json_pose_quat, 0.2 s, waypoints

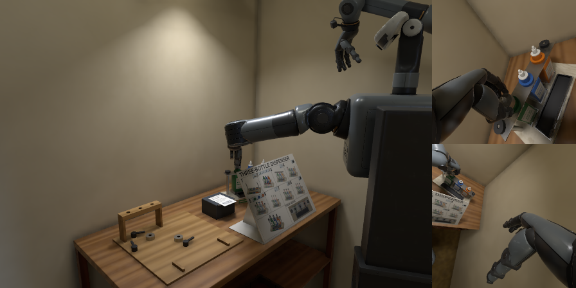R 386 116 691, -7 -39 -92, 89 39 -23, 96, tips 17 -13 122, 29 106 123, 6 107 125, -18 107 121. L 521 607 187, 0 1 -100, -99 -16 0, 27, tips 17 -24 124, 26 -70 125, 6 -67 124, -13 -42 57. Base. Camera -967 268 653, 93 29 -23, 29 -96 -1
{"right": {"position": [0.386, 0.116, 0.691], "rotation": [0.078, 0.519, 0.830, -0.188], "gripper": 0.096, "thumb": [0.017, -0.013, 0.122], "index": [0.029, 0.106, 0.123], "middle": [0.006, 0.107, 0.125], "ring": [-0.018, 0.107, 0.121]}, "left": {"position": [0.521, 0.607, 0.187], "rotation": [0.004, -0.761, 0.648, 0.004], "gripper": 0.027, "thumb": [0.017, -0.024, 0.124], "index": [0.026, -0.070, 0.125], "middle": [0.006, -0.067, 0.124], "ring": [-0.013, -0.042, 0.057]}, "base": [0.000, 0.000, 0.000]}

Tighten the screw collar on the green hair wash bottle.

{"right": {"position": [0.387, 0.117, 0.691], "index": [0.029, 0.106, 0.124]}, "left": {"position": [0.523, 0.608, 0.185], "rotation": [0.003, -0.763, 0.646, 0.004], "gripper": 0.013, "thumb": [0.018, -0.037, 0.120], "index": [0.025, -0.064, 0.123], "middle": [0.006, -0.063, 0.122], "ring": [-0.013, -0.043, 0.057]}, "base": [0.000, 0.000, 0.001]}
